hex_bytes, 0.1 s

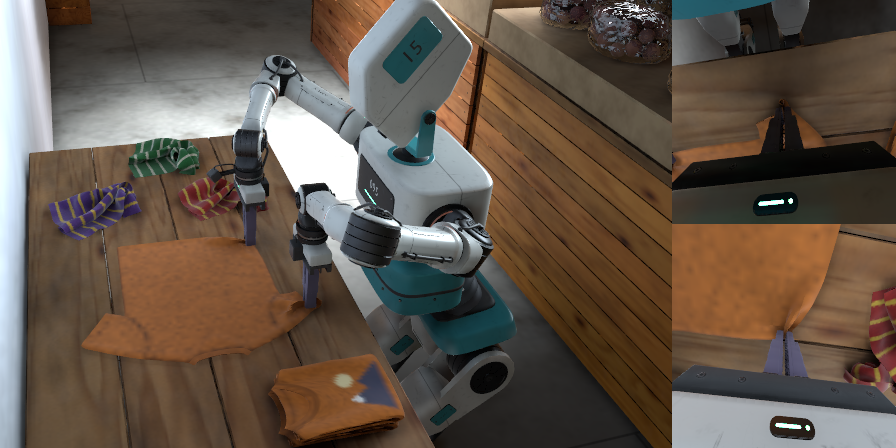R -151 1049 1580, 1 100 0, -32 0 95, 5. L 1 1046 1345, 0 100 1, 32 1 -95, 4. Base. Camera 1864, 3 53 85, 100 -6 0

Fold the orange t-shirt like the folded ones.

80E7FF7D87EF7D480BFFC7E27FD79C800800800FF4800800800
